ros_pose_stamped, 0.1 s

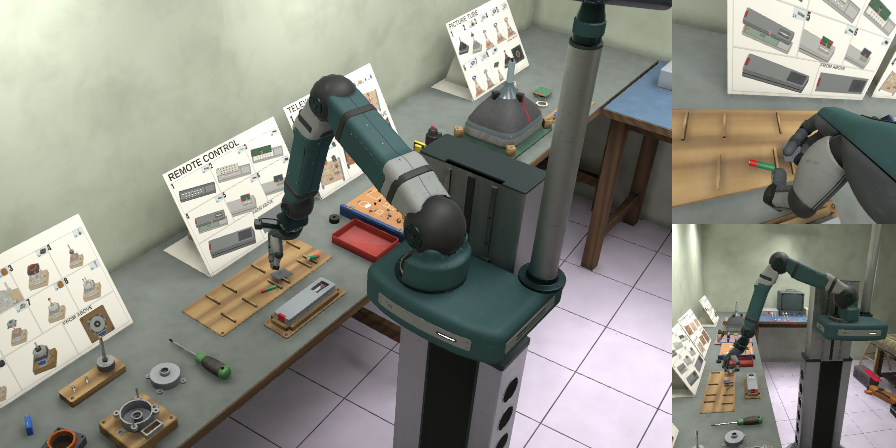R -30 -525 77, 33 7 -94, -60 -76 -27, 11, tips 17 29 106, 18 65 107, 6 44 74. Base. Camera 1135 670 1369, -63 -53 -57, -65 76 1
pose: {position: {x: -0.0297, y: -0.5249, z: 0.0771}, orientation: {x: -0.925, y: 0.337, z: -0.148, w: 0.091}}
gripper: {position: 0.0105}
thumb: {thumb_x: 0.0173, thumb_y: 0.0288, thumb_z: 0.1062}
index: {index_x: 0.0176, index_y: 0.0652, index_z: 0.1072}
middle: {middle_x: 0.0063, middle_y: 0.0436, middle_z: 0.0740}
base: {forward: 0.0000, left: 0.0000, turn_left: 0.000}

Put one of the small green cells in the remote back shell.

pose: {position: {x: -0.0272, y: -0.5356, z: 0.0687}, orientation: {x: -0.980, y: 0.186, z: -0.062, w: 0.023}}
gripper: {position: 0.0112}
thumb: {thumb_x: 0.0174, thumb_y: 0.0287, thumb_z: 0.1063}
index: {index_x: 0.0175, index_y: 0.0654, index_z: 0.1072}
middle: {middle_x: 0.0063, middle_y: 0.0436, middle_z: 0.0741}
